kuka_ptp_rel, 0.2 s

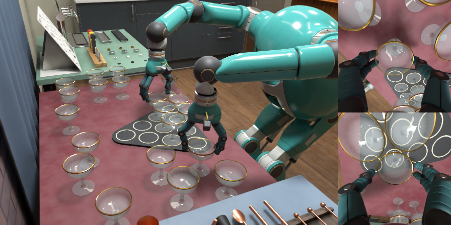R joints 132 28 -98 51 113 -82 27, 638 4 829, 1 1 -100, 94 35 2, 86, tips 0 -53 145, 12 50 147, -12 50 147. L joints 119 76 -91 78 -76 81 4, 604 343 811, 0 -1 -100, 92 -40 0, 74, tips 0 47 146, 12 -44 147, -12 -44 146. Torso joints 327. Base. Camera 908 927 1290, -29 -82 -49, -95 32 1

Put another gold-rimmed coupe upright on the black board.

R: PTP_REL {A1 2.11, A2 3.04, A3 -1.28, A4 4.36, A5 1.52, A6 0.20, A7 2.99}
R: GRIP(92.4)
L: PTP_REL {A1 0.25, A2 0.00, A3 0.09, A4 -0.06, A5 0.03, A6 0.29, A7 0.02}
L: GRIP(56.8)
L: SET_thumb({thumb_x 0.0, thumb_y -4.2, thumb_z 0.0})
L: SET_index({index_x 0.0, index_y 4.9, index_z -0.4})
L: SET_middle({middle_x 0.0, middle_y 5.6, middle_z 0.0})
SET_torso({t1 -0.8})
